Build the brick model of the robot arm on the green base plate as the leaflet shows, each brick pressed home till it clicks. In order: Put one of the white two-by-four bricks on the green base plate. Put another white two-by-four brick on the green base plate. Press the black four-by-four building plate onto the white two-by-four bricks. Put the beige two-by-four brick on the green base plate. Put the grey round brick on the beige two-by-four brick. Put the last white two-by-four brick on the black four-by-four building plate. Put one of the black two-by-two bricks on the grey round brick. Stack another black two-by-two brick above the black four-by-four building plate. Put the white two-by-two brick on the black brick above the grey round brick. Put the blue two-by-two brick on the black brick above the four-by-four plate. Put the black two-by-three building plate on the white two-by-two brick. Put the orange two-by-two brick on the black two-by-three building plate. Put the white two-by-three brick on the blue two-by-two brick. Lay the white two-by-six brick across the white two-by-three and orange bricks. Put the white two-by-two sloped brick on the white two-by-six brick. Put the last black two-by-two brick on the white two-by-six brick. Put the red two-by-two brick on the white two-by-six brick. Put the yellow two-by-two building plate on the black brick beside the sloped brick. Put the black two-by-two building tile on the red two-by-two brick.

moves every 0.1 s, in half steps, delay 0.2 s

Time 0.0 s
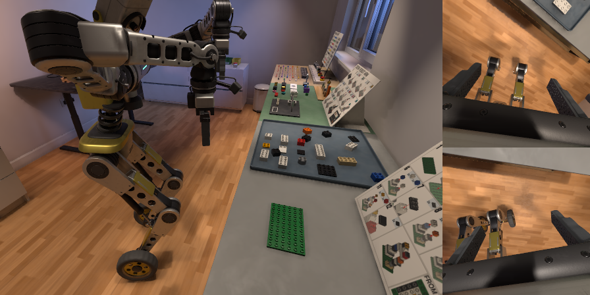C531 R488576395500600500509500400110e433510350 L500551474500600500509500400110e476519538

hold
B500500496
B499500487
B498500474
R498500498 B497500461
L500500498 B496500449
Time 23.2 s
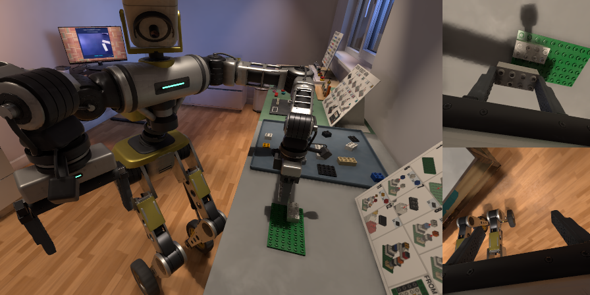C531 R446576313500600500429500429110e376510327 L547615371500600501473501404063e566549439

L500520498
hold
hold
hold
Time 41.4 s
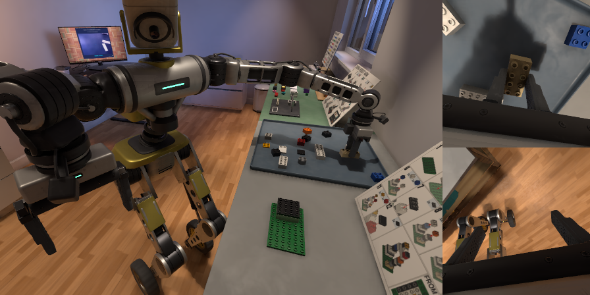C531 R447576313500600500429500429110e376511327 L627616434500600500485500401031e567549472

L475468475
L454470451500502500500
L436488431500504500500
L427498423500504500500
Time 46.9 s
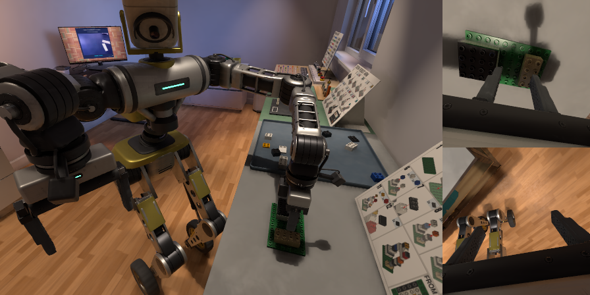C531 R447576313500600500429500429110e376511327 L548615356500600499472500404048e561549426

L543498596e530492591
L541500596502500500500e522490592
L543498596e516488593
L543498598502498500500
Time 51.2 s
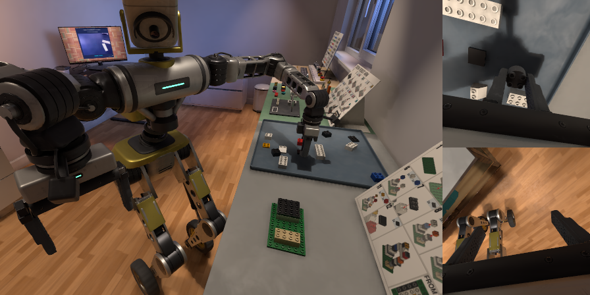C531 R447576313500600500429500429110e376510327 L582615434500600500476500403031e557546500

L462486412500502500500e535496434
L455496400e537500417
L454498396
L454498396
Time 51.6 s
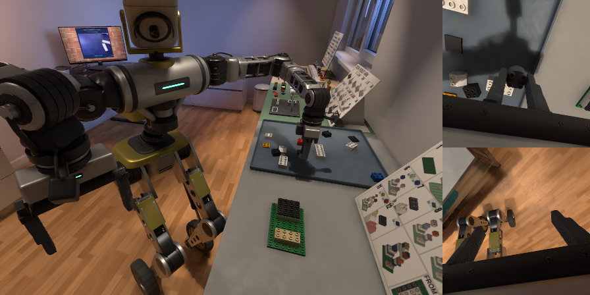C531 R447576313500600500429500429110e376511327 L575611417500600501475501403031e563544487

L455500398
L455500398498502500500
L455500398
L454498396e499498396
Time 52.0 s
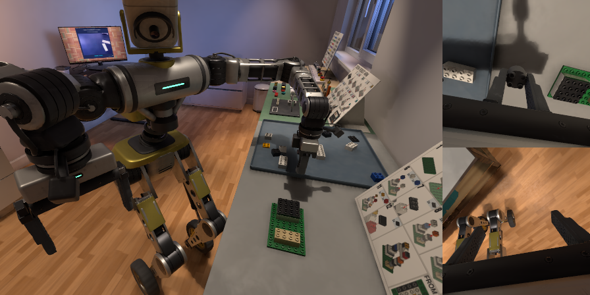C531 R447576313500600500429500429110e376510327 L565611394500600500474500403031e568546465

L454498396500502500500e491494396
L457498398
L455500398
L455500398498502500500
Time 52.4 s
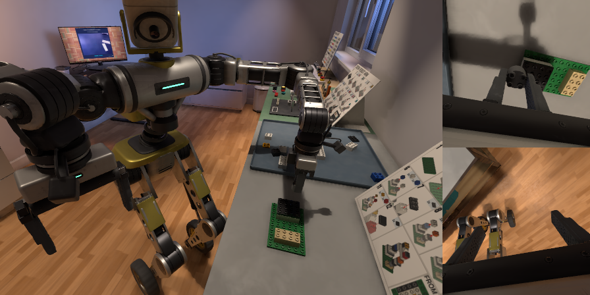C531 R447576313500600500429500429110e376510327 L555610372500600501473501404031e567546442

L457502400
L462514410
L468528427
L481534458e471514459
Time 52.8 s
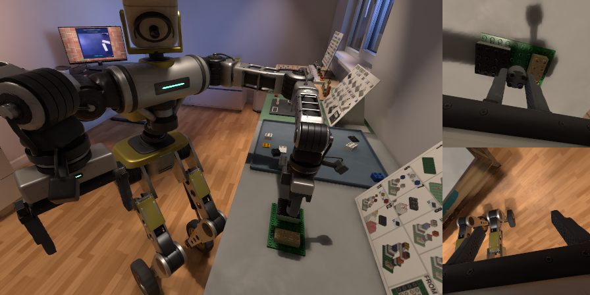C531 R447576313500600500429500429110e376510327 L546611351500600501473500404031e558548421

L494532485
L502520496
L502508500
hold
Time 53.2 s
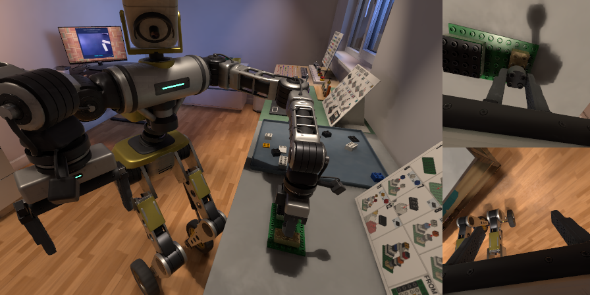C531 R447576313500600500429500429110e376511327 L544618345500600500472500404031e554551415

hold
L500506500
L500510500
L500510500
L500508500
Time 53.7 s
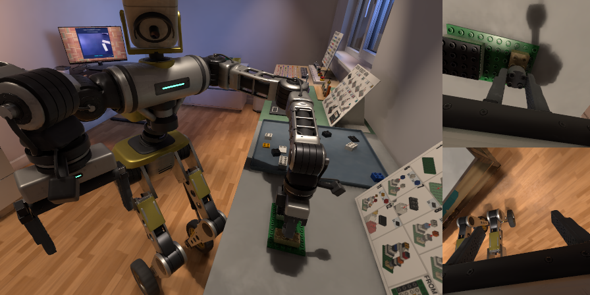C531 R447576313500600500429500429110e376511327 L544618345500600500472500404031e554552415

L500512500
L500516500
L500518500
L500522500
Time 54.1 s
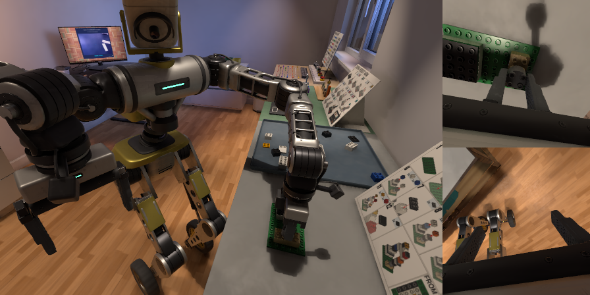C531 R446576313500600500429500429110e376511327 L544620345500600500472500404031e553553415

hold
L500518500
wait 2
L500510500
L500502500
L500500500
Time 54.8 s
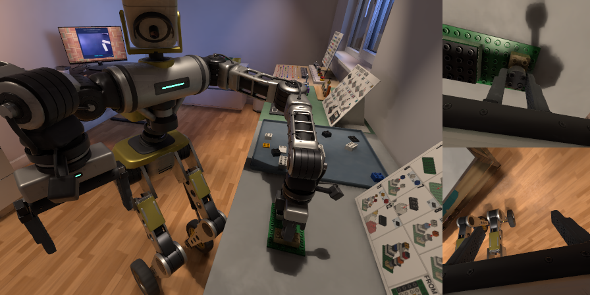C531 R446576313500600500429500429110e376511327 L544621345500600500472500404031e553553415

L500500500500500500514
L500500502500500500513
hold
L500500500
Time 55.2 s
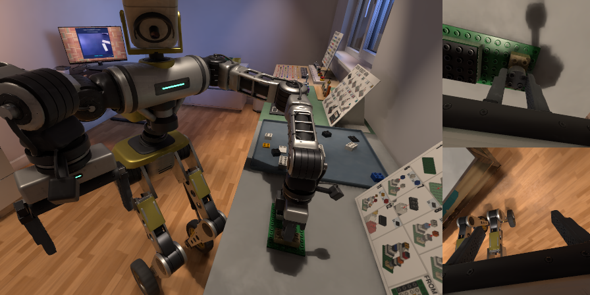C531 R447576313500600500429500429110e376511327 L544621345500600500472500404045e553553415

hold
hold
hold
L500476502
L501454508
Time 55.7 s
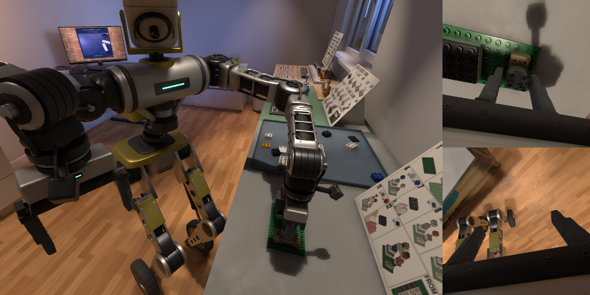C531 R447576313500600500429500429110e376511327 L544621345500600500472500404044e553553415

L508452533
L515466563500502500537e541474560
L522482586e547478581
L521494600
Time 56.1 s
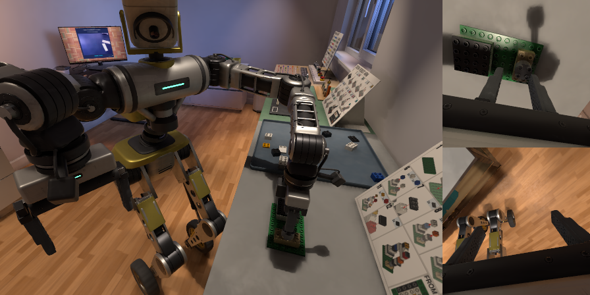C531 R447576313500600500429500429110e376511327 L545612352500600499472500404058e559548422

L523502604
L524506606
L524504608
L524504608
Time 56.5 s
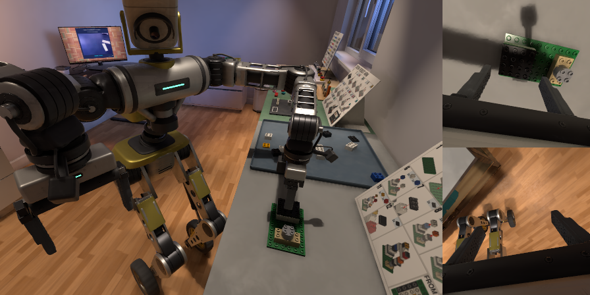C531 R447576313500600500429500429110e376511327 L550611374501600499472499404081e567547444

L524504606502502502500e505494604
L524504606e498490607
L524504606
L524504606
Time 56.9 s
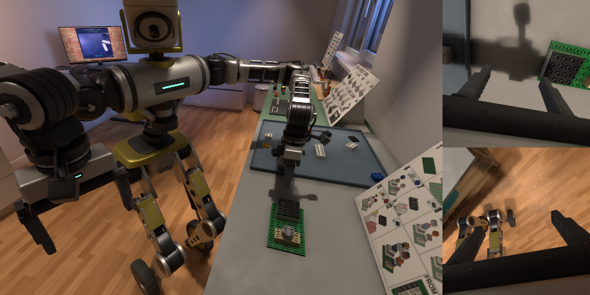C531 R447576313500600500429500429110e376510326 L555612397500600499471499404081e568545467

L524502606
L523504604
L521514596
L517524585502502500500
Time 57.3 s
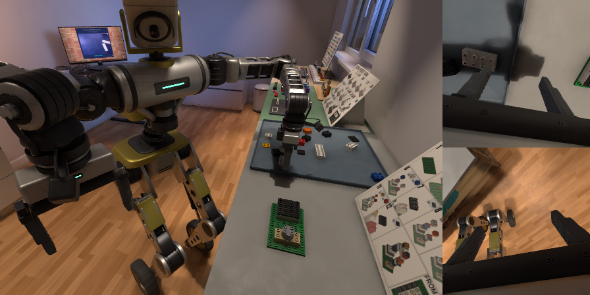C531 R447576313500600500429500429110e376510327 L560613420500600499471499404081e562545491

L512530553
L507530523
L503518506
hold
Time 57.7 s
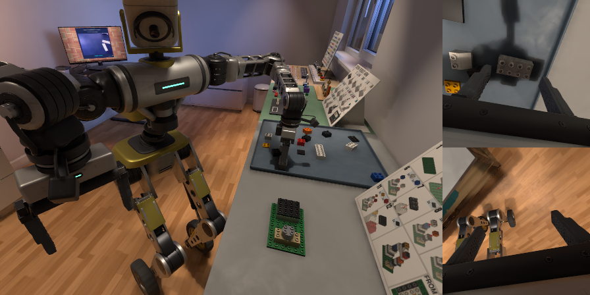C531 R447576313500600500429500429110e376510327 L562618432500600500470500405081e556546501

hold
hold
L500520500
L500536500
L500534500
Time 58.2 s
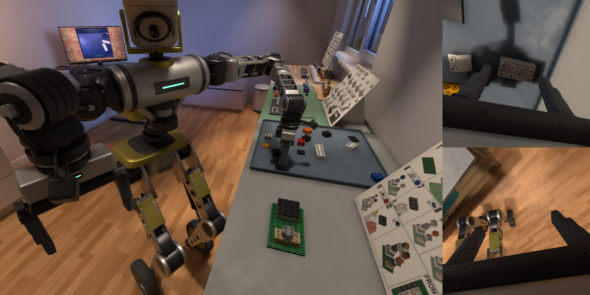C531 R447576313500600500429500429110e376510327 L562619432500600500470500405081e556546501

L502520500
L502508500
hold
hold
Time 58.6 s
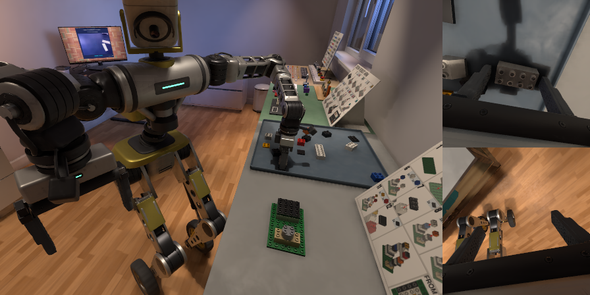C531 R447576313500600500429500429110e376510327 L563626432500600500470500405081e557547500

L498500500500500500471
hold
hold
hold
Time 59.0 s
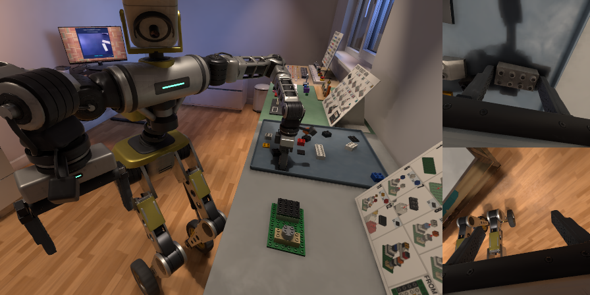C531 R447576313500600500429500429110e376510327 L562626432500600500470500405063e557547500

L500492500
L500478500
L500464500
L502454500
L500462500
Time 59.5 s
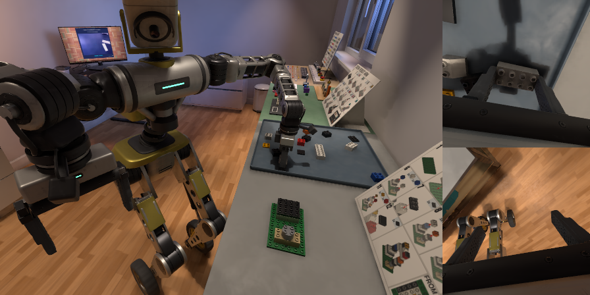C531 R447576313500600500429500429110e376510327 L562623432500600500470500405063e556546501

L500480500
hold
hold
hold
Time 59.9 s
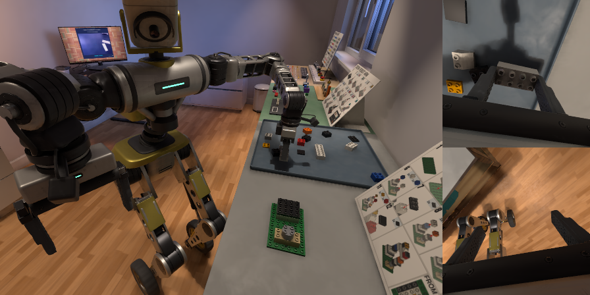C531 R447576313500600500429500429110e376510327 L562616432500600500470500405063e555545502

L499484488500512500500
L495468474500524500500
L491470459500532500500
L491482451500536500500e527494455
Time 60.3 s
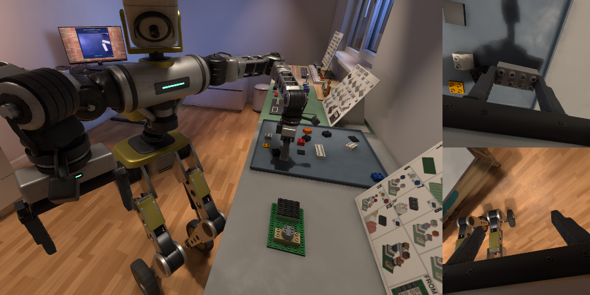C531 R447576313500600500429500429110e376510327 L562613430500600500462500408063e557545500

L490492445500538500500e530494444
L488496443500538500500
L488498443500538500500
L490498443498538500500
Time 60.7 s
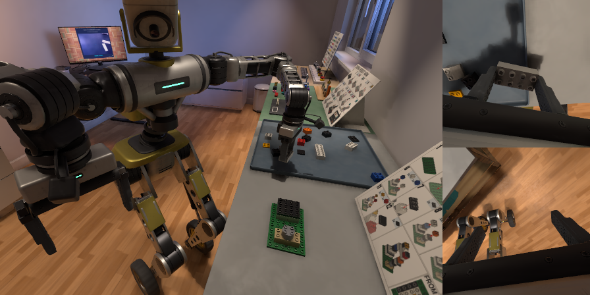C531 R447576313500600500429500429110e376511327 L560610418500600501438500422063e563544489

L490498443498538500500
L488498443500538500500
L488498443500536500500
L490498443500536500500
